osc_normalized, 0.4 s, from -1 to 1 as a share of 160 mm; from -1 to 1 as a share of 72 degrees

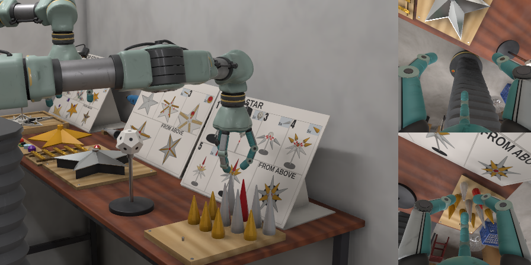R 651 -317 130, 0 0 -100, -21 -98 0, 39, tips 0 -28 147, 24 13 146, -24 14 146. L 489 159 252, 0 0 -100, 71 -70 0, 113, tips 0 65 146, 56 -32 147, -56 -32 147. Base. Camera -465 -1342 595, 68 69 -25, 72 -70 0

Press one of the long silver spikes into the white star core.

[-0.003, 0.004, -0.106, 0.000, 0.000, 0.000, 0.45, 0.000, 0.000, 0.000, 0.000, 0.000, 0.000, 0.000, 0.000, 0.000, 0.000, 0.000, 0.000, 0.000, 0.000, 0.000, -0.60, 0.000, 0.000, 0.000, 0.000, 0.000, 0.000, 0.000, 0.000, 0.000, 0.000, 0.000, 0.000]
